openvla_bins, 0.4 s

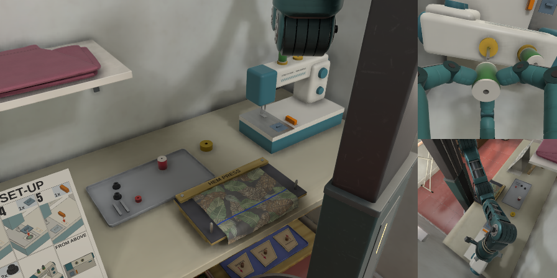R 327 -390 1326, 4 84 55, -97 16 -17, 26, tips 0 -23 135, 18 10 136, -18 11 136. Base. Camera 771, -2 -83 -55

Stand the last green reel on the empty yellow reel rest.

131 133 126 129 127 129 20 128 128 128 128 128 128 128 128 128 128 128 128
